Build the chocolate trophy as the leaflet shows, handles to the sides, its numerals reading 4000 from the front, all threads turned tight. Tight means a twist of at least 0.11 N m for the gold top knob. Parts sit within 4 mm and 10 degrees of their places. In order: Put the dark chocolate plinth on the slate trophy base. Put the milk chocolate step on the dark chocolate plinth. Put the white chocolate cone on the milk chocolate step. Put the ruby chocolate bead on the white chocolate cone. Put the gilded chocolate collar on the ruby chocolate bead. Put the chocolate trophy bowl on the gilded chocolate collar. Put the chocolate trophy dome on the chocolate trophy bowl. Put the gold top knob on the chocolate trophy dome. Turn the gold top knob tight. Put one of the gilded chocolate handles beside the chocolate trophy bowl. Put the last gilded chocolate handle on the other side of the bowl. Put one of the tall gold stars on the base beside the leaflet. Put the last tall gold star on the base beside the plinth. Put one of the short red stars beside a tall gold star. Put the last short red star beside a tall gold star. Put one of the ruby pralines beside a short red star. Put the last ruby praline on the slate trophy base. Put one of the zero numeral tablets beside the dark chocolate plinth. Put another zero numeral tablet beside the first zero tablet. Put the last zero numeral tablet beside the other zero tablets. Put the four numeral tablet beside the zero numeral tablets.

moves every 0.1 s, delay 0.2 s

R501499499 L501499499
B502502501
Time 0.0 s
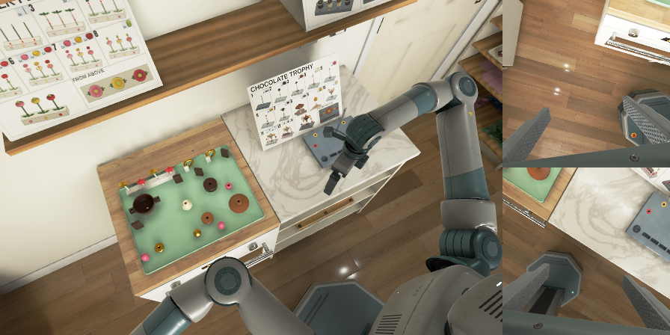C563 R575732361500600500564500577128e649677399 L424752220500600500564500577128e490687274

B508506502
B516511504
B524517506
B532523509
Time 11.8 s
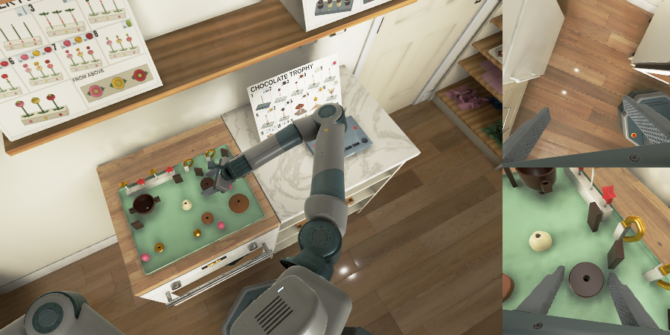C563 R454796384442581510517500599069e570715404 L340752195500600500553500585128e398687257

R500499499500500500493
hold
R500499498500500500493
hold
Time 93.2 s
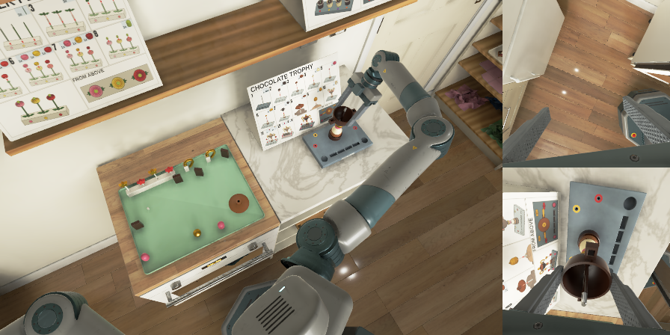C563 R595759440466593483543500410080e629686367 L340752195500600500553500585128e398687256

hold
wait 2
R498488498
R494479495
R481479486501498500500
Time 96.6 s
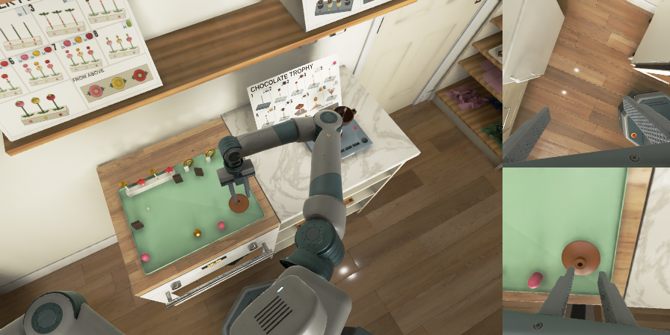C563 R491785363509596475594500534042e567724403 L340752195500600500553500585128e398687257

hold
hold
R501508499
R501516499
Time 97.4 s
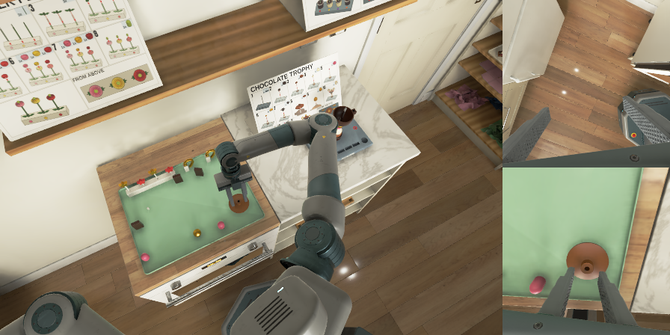C563 R490790362509596475594500534042e565727403 L340752195500600500553500585128e398686256

hold
R501499499500500501493
hold
R501499499500500500493
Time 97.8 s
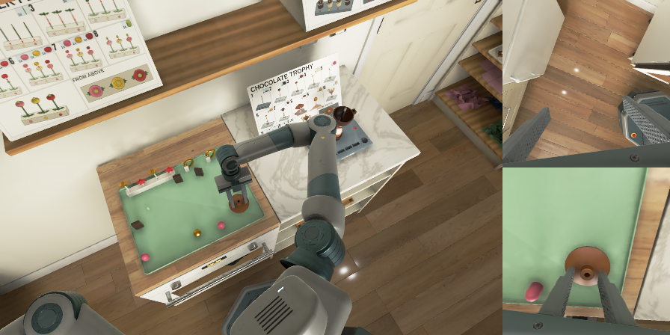C563 R490794362509597476594500534042e565728402 L340752195500600500553500585128e398686256

hold
R500499499500500500493
hold
R500499499500500500493
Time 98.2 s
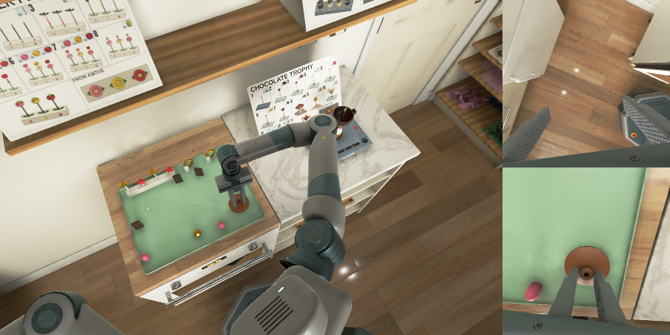C563 R490794362509597475594500534028e565728402 L340752195500600500553500585128e398686256

hold
R501499499500500500493
hold
hold
R500492499
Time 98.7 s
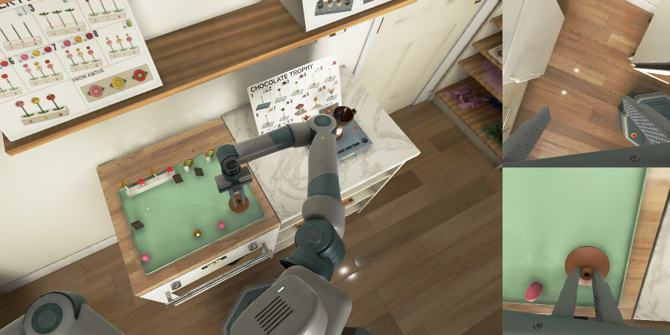C563 R490794362509596475594500534023e565728402 L340752195500600500553500585128e398686256

R501484499
R505475502
R512471506
R523468513500502500500
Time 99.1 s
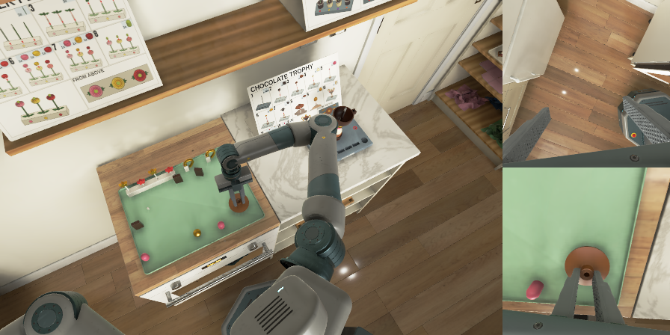C563 R490792362509596475594500534023e565727402 L340752195500600500553500585128e398686256

R532466519500505500500
R540463525500510500500
R545462527500515499500
R547462528500519499500
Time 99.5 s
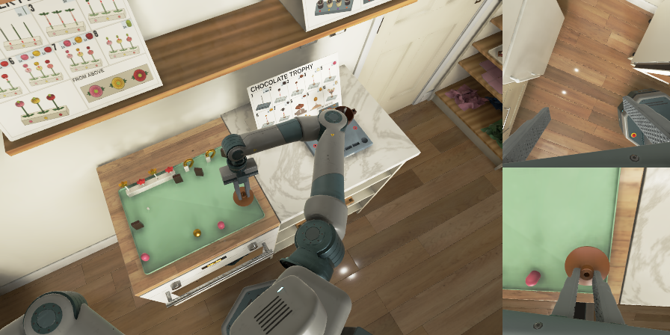C563 R496781366508597475595501532022e574720402 L340752195500600500553500585128e398686256

R548463529500522499500
R548464530500523500500
R548465530500523500500
R548465530500522499500
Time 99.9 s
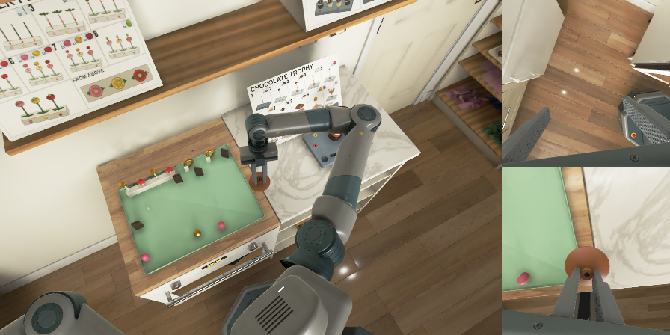C563 R513768376503597474599500511022e596706395 L340752195500600500553500585128e398686256

R548465530500522499500e545475466
R548465531500523499500
R548465532500523500500
R549466532500523499500
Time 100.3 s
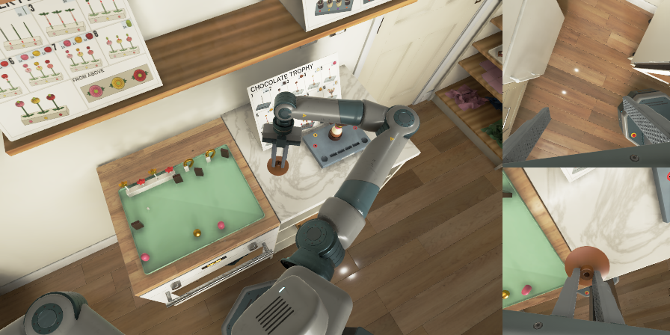C563 R530756387496596474599500483023e615693383 L340752195500600500553500585128e398687256

R549466532501522499500
R549468532501522499500
R549469533501522499500
R550471535500523499500
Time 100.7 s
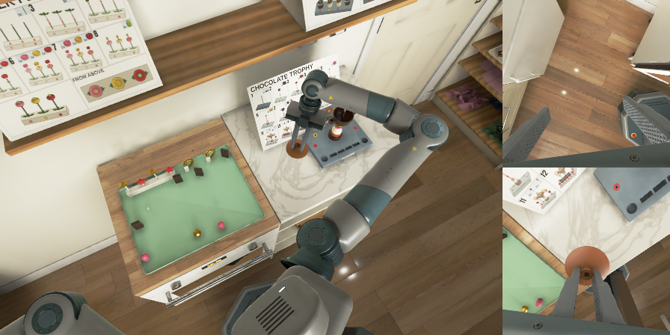C563 R547744399488596476590500456023e627687370 L340752195500600500553500585128e398687256

R550473537500523500500
R550476539500523500500e506494490
R549480541501522499500e503496494
R548487544501522499500e498498502
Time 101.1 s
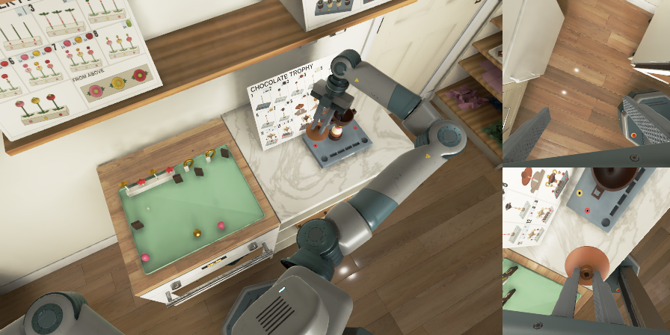C563 R565734411482596479574499433022e633682362 L340752195500600500553500585128e398687256

R546495546501521499500
R543503546500517499500
R539510543501512499500
R529516532
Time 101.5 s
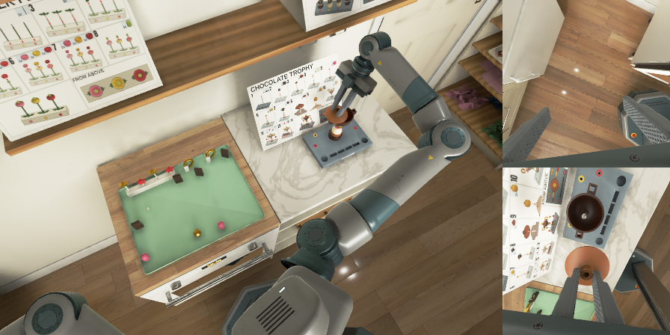C563 R582729426477596485554500416022e633681361 L340752195500600500553500585128e398687256

R518519520501503499500
R508514509
R503507502
hold
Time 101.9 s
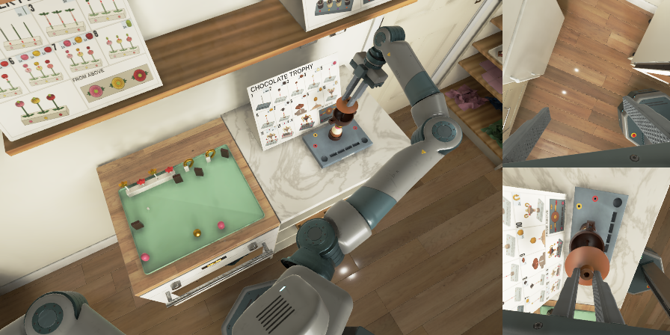C563 R593734439476596487544499410022e630682365 L340752195500600500553500585128e398687256

hold
hold
R500501499
R500504499
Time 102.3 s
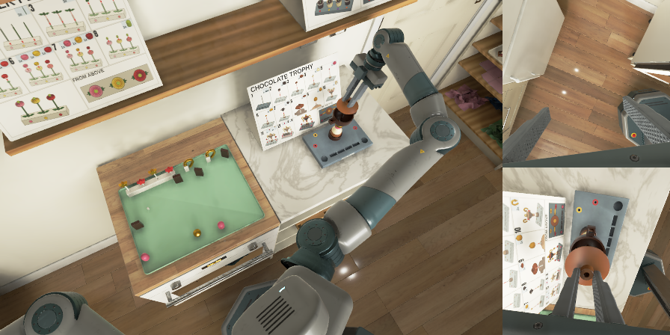C563 R594736440476596488544499410022e630683366 L340752195500600500553500585128e398687256

R500506499501500499500
R500506499
R500506499
R500507498500500500500
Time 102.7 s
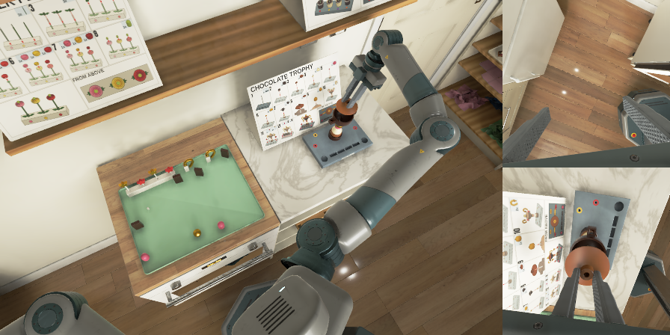C563 R594738440477597488544499410022e630683366 L340752195500600500553500585128e398687256

R500507498
R500507498
R501508498
R501510498
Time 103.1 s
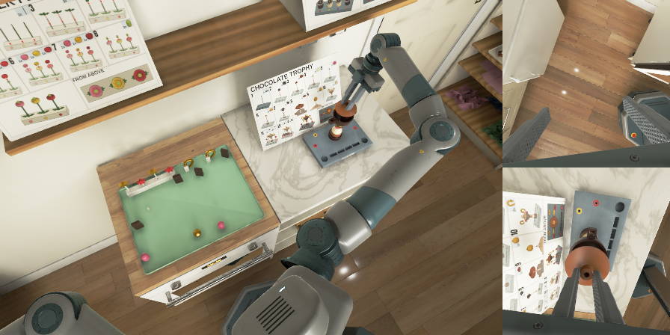C563 R594741440477597488544499410022e630684366 L340752195500600500553500585128e398687256

R500512499
R500514499
R500514499
R501512499
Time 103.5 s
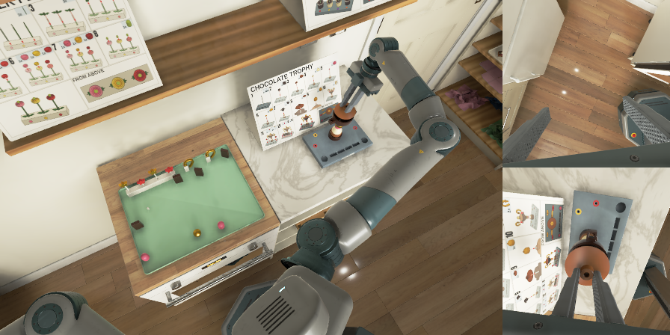C563 R594745440477597488544499410022e631684365 L340752195500600500553500585128e398687256

hold
R501502498
R500499498
hold
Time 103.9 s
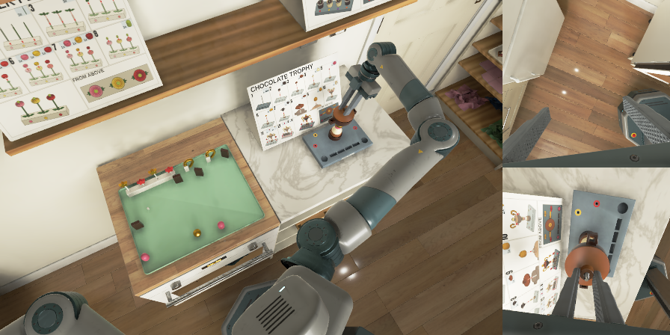C563 R594749440477597488544499410023e631685365 L340752195500600500553500585128e398687256

hold
R500499499500500500510
hold
hold
hold
